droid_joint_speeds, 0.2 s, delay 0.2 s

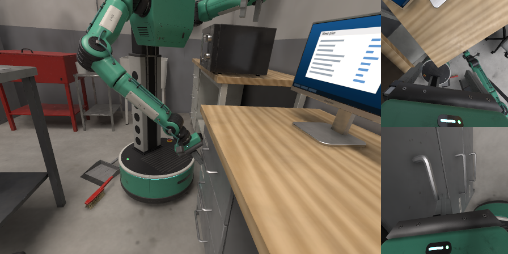R joints 39 44 -86 74 74 -16 -109, 579 -265 75, 40 42 -81, -57 -58 -58, 0. L joints 104 7 -87 77 -78 97 -109, 603 -60 649, 0 0 -100, 0 -100 0, 110. Torso joints 675. Camera 975 -849 532, -57 72 -39, 76 64 6

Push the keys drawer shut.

[0.00, 0.00, 0.00, 0.00, 0.00, 0.00, 0.00, 1.00, 0.00, 0.00, 0.00, 0.00, 0.00, 0.00, 0.00, 0.00, 0.000]
